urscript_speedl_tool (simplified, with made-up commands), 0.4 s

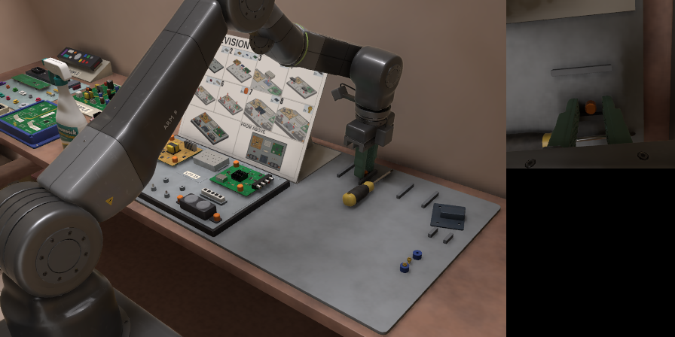R 191 625 1049, -8 99 7, 68 0 73, 25. Base. Camera 1355, -4 50 86, 100 7 0

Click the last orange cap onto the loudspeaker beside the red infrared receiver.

speedl(in_tool([0.001, 0.000, 0.004, 0.00, 0.00, 0.00]), a=5)
rq_move(255)
set_base([0.000, 0.000, 0.000])
